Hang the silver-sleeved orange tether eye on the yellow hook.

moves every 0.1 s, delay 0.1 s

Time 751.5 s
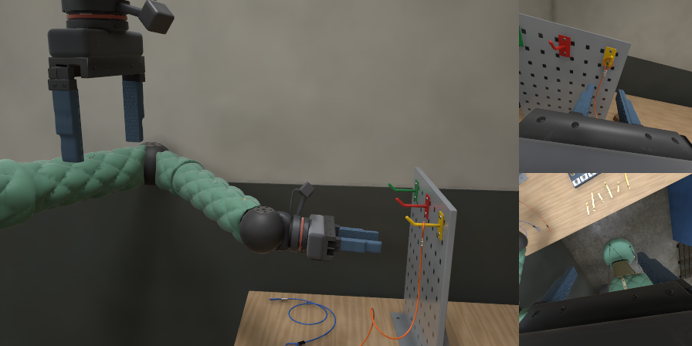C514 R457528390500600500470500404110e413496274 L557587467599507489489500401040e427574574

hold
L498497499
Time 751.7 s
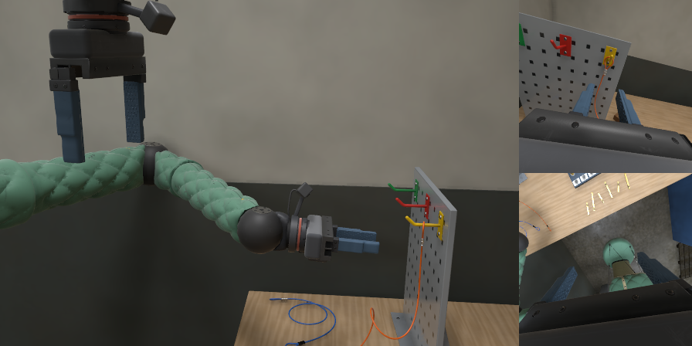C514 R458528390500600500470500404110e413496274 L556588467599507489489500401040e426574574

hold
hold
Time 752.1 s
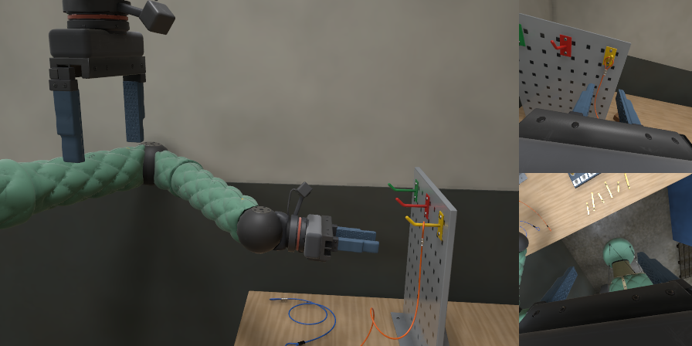C514 R457528390500600500470500404110e413495274 L556587467599507489489500401040e426574574

hold
hold
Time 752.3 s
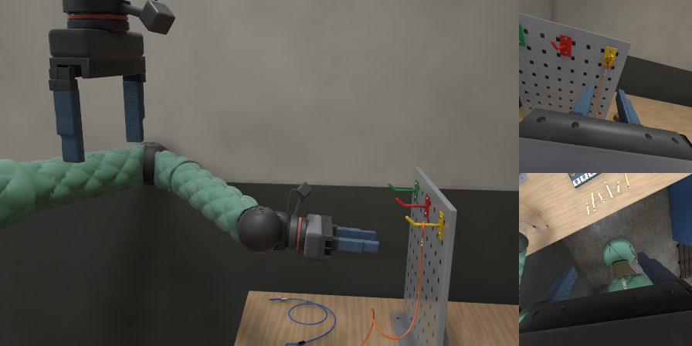C514 R458528390500600500470500404110e413495274 L556587467599507489489500401040e426574574

hold
hold
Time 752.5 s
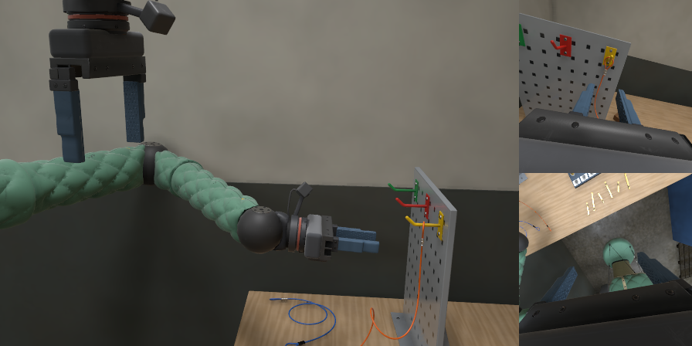C514 R458528390500600500470500404110e413495274 L556587467599507489489500401040e426574574

hold
hold
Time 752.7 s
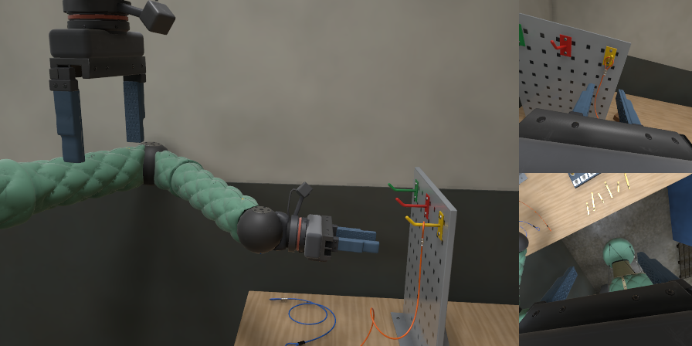C514 R458528390500600500470500404110e413495274 L556587467599507489489500401040e426574574

done
